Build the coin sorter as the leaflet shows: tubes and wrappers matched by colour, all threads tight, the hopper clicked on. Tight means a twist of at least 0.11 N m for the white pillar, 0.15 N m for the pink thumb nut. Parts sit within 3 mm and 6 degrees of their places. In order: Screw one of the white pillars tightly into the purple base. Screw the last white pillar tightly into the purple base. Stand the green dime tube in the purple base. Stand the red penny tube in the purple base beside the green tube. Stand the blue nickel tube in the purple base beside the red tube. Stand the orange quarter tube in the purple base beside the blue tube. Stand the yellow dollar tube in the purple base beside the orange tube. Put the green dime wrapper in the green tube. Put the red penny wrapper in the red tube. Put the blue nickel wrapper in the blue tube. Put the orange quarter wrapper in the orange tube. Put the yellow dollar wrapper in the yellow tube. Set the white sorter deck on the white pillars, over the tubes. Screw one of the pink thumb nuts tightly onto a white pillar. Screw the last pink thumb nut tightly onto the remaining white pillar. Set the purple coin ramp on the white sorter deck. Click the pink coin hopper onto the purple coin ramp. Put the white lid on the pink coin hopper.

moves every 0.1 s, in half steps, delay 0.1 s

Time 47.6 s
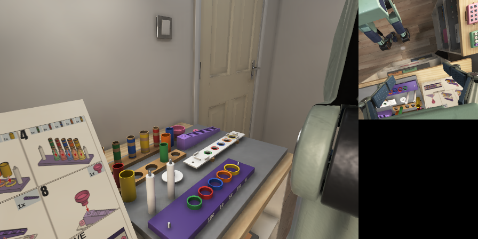C519 R523516270500600500434500425138e607421265

hold
B504499500
B516496499
B531493498
B544490496
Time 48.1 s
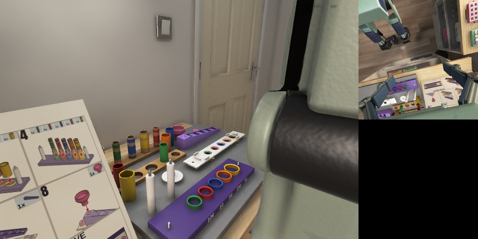C519 R522516272500600500434500425138e606421267

B552488496
B555488496
B553488496
B546490496
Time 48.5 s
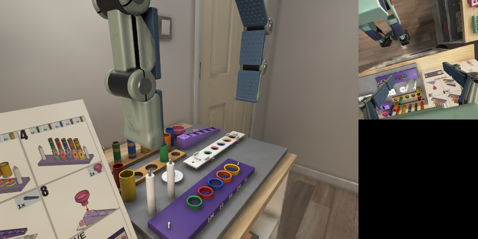C519 R508516292500600500433500425138e593421285

B536492497
B522495499
hold
hold
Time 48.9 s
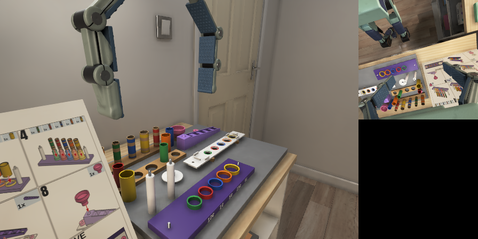C519 R498516306500600500433500426138e583421299

hold
hold
hold
hold
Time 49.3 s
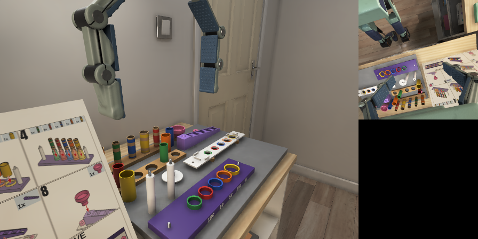C519 R499516305500600500433500426138e583421298

R497504510500492500460
R491512523500478500460
R484530539500452500460
R477548554500428500460
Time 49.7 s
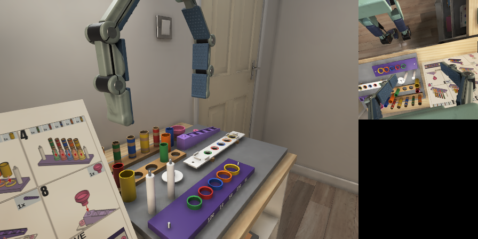C519 R498518309500600500442500418122e582421299

R473564565500410500460
R471570569500404500460
R473572570502402501460
R473570570501402503460
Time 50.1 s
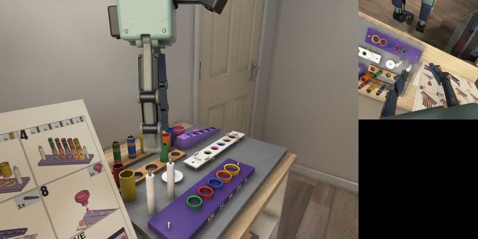C519 R492532323501600500505500400064e571424302

R476560560501412503500
R480550549501424503500
R486534531502446501500
R493518516502470501500
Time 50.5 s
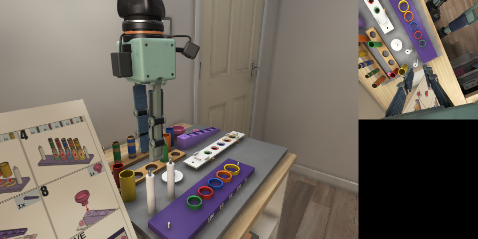C519 R488545335500600500562500421032e560429310

R496508507502486501500
hold
hold
R501500498500500500500
hold
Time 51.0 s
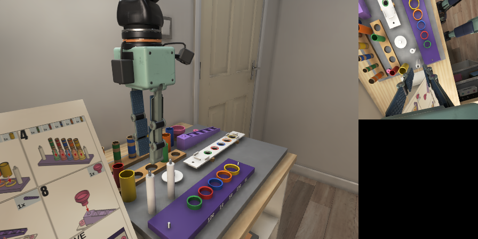C519 R487546336500600500569500428032e558431312

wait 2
R500512500
R497526501
R497544501
R498554499
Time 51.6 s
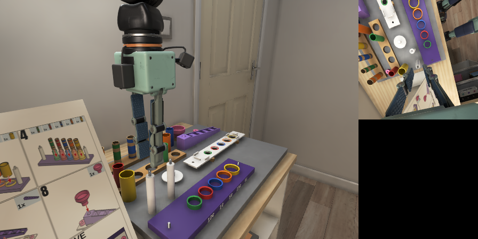C519 R487549336500600500569500428032e557431312

R500558500
R500552500499500502500
R500538500
R500522500500500500483
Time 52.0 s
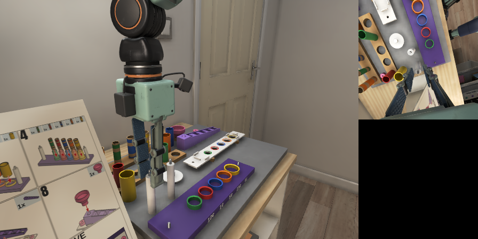C519 R487561336500600500569500428032e552435314

R500510500
hold
hold
hold
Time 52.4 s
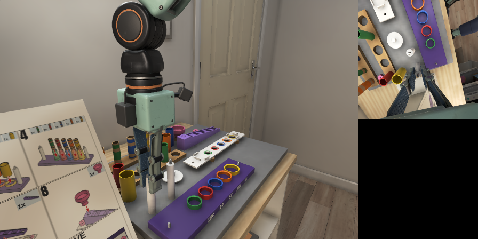C519 R487564336500600500569500428017e550436315

hold
R500484500500500500496
R501468498500498500500
R503462495500488500500
R507468492500474500500
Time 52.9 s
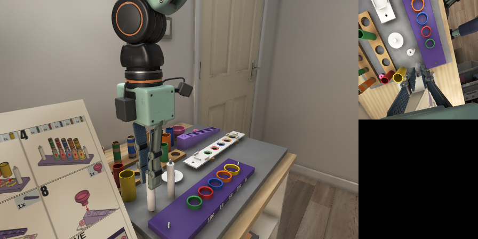C519 R487560336500600500570500428017e552435314

R510472487500444500500
R514478480500418500500
R515484479500404500500
R516490477501402498500e521490501
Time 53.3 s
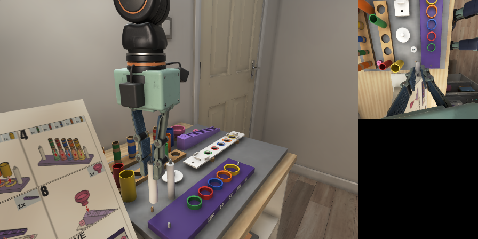C519 R489554333500600500592500460017e557432314

R516492477501402498500e517490499
R516494477500402500500
R515498479500402500500
R515502479500402500500
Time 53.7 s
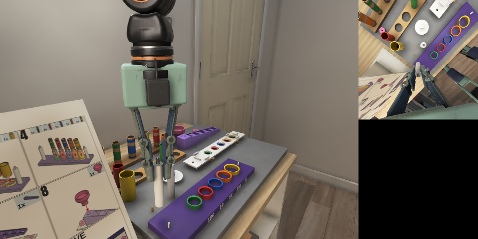C519 R492552328500600500595500532017e562429315

R515504479501402498500
R514504480501404498500
R509508485498418499500
R506510490498436499500
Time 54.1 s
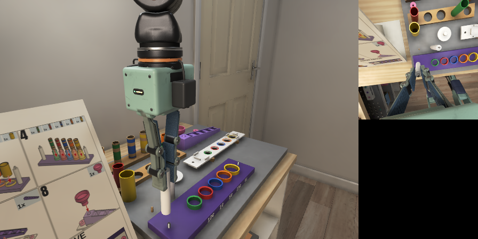C519 R495553324500600501549499587017e564429317

R506514494500464500500
R502516497500488500500
R498510499
R499504502500500500500
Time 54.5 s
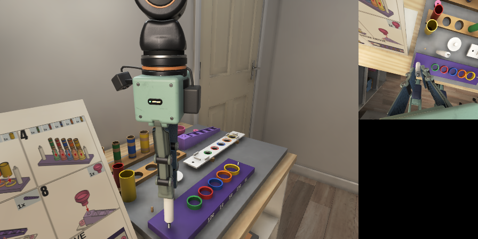C519 R496555322500600501521499598017e564429319

hold
hold
hold
hold
hold
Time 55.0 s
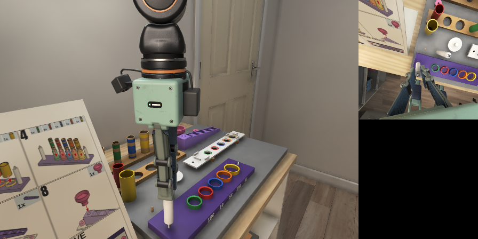C519 R496556322500600501520499598017e564429319

R501506498
R501512498
R500516500
R500514500e495508513
R500510500e497506512
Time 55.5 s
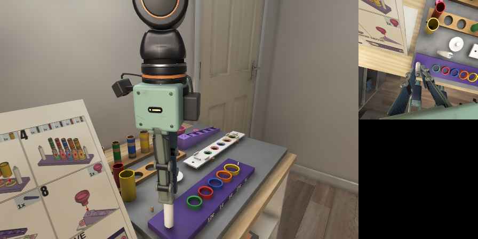C519 R496558322500600500520500598017e563430320

hold
hold
R502506501500528500500
R502506501500560500500
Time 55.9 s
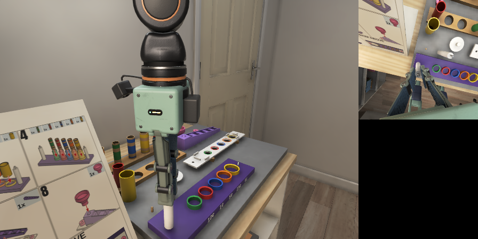C519 R496559322500600501520499598017e563431321

R500506500500588500500
R500506500500606500500
R500504500500614500500
R501504498500616500500
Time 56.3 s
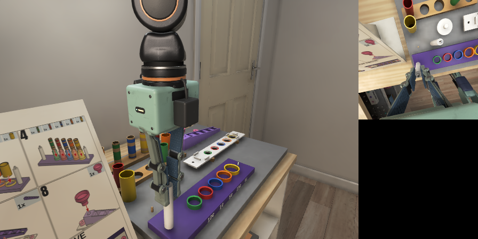C519 R496559322500600501572500569017e562430317

R501504498500616500500
R501502498500616500500
R500502500500614500500
R501502498500616500500e491500472
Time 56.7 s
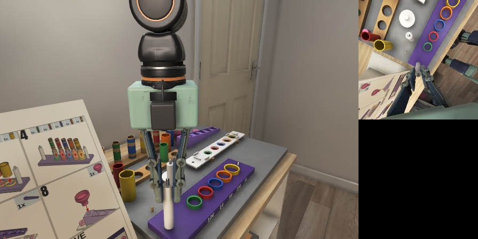C519 R496559322501600501600499502017e561430313

R501502498500618500500
R501502498500616500500
R501502498500614500500
R501502498500614500500
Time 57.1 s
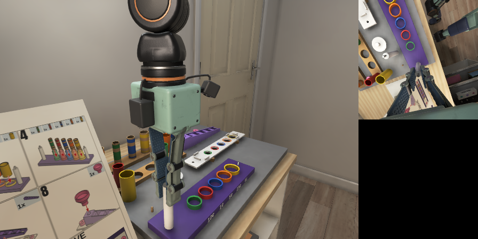C519 R496559322501600500558500419017e560429307

R501502498500616500500
R501502498500616500500
R501502498500614500500
R500502496498614499500e492504470
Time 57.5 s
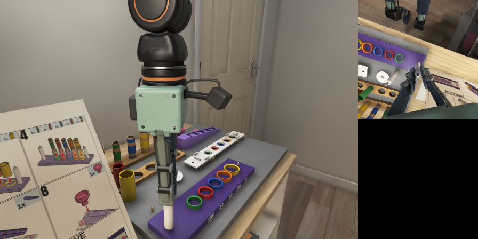C519 R496559322500600500476500403017e559429303

R500502496498616499500
R500502496500614500500
R500502496500616500500
R500502496498614499500
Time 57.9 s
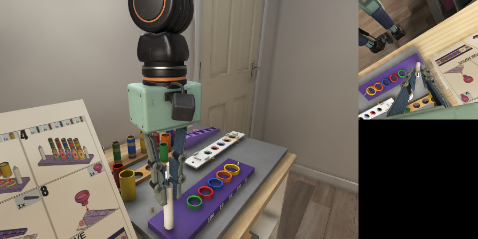C519 R496559322500600500416500445017e558430297

R500502496498612499500
R500504496500614500500
R500504496500614500500e487510462
R500504496498614499500
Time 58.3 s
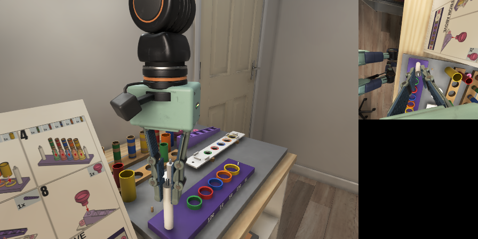C519 R496559322499600500407499538017e556431291

R500504496498612499500
R500504496499614497500
R501504494499616497500
R501504494498614499500
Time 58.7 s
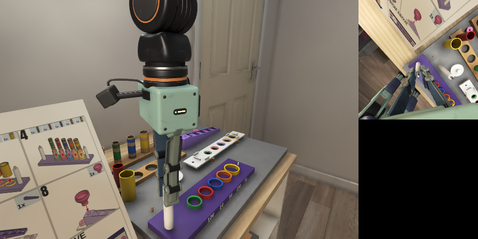C519 R496559323499600501467499594017e554434283

R500504496500594500500
R499504495499568497510
R499504495498538499509
R499504497500514500500
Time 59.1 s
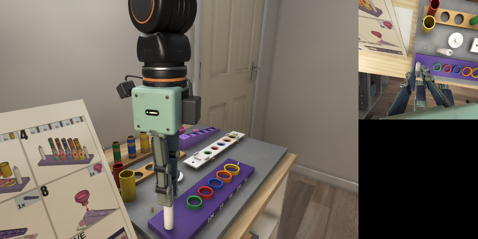C519 R496559322500600501535499594021e551437277

R502500501
R502500501500494500500
R500500500500470500500
R500500500500444500500
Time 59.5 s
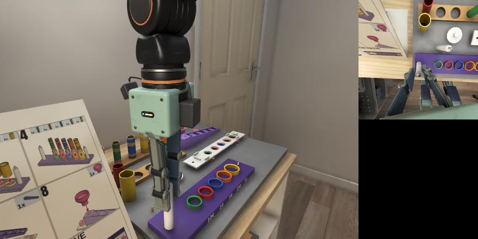C519 R496559322500600501540499592026e551437276

R500500500500416500500
R501498503500396500500e509486531
R501498503500390500500
R500498500499388502500
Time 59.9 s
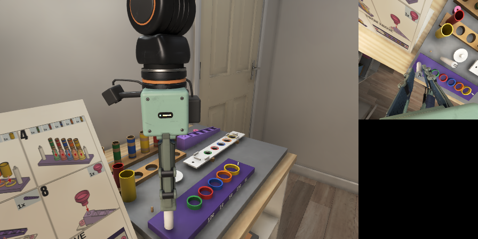C519 R496559322500600501482499598026e553435282

R500500500498386499500
R499500502500388500500
R498500499500386500500
R500498500500386500500
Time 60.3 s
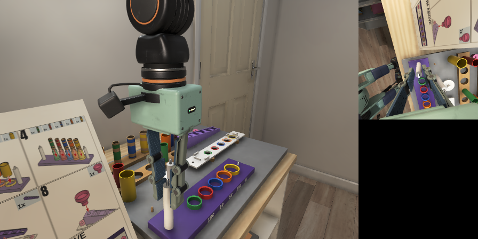C519 R496559322500600500415500552026e555432289

R500498500500386500500
R500500500500386500500
R500500500500386500500
R500500500498388499500
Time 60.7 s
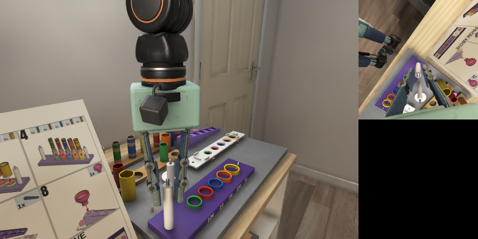C519 R496559322500600501405500470026e557430296

R500500500498386499500
R500500500500386500500
R500500500499386502500
R502500501500388500500e506498517
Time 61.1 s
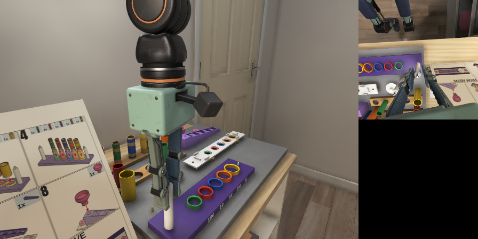C519 R496559322501600500460501409026e558430302

R502500501500386500500
R501500498500388500500
R500500500500388500500
R499500502500386500500
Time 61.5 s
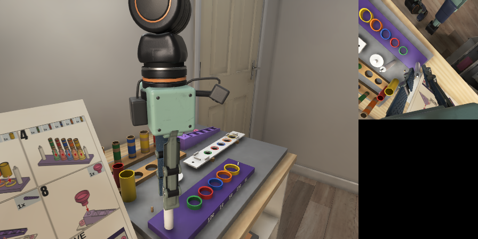C519 R496559322500600500541500409026e560429306

R499500502500386500500
R502500501500388500500
R502500501500386500500
R500500500500386500500
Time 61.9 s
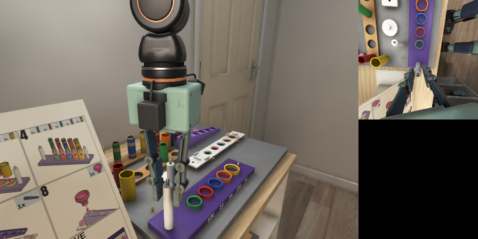C519 R496559322500600500592500461026e561429311

R499500502500388500500
R500500500501386498500e503502518
R502500501501388498500
R500500500500392500500
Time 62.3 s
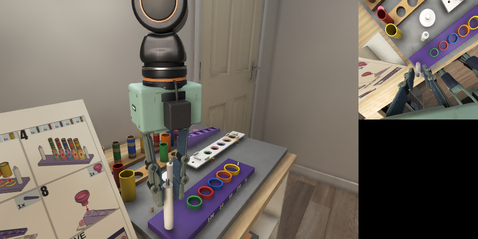C519 R496559322500600500585500553026e562430316

R499500502500406500500
R500500500500432500488
R500500500498462499500
hold
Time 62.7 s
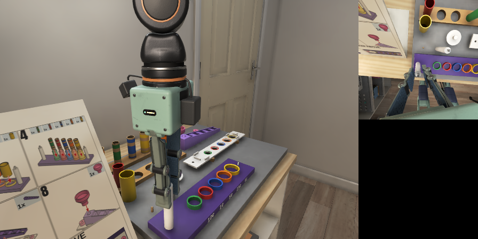C519 R496559322500600501532499595023e563431321

hold
hold
R500500500500500500496
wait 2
R500500500500530500500
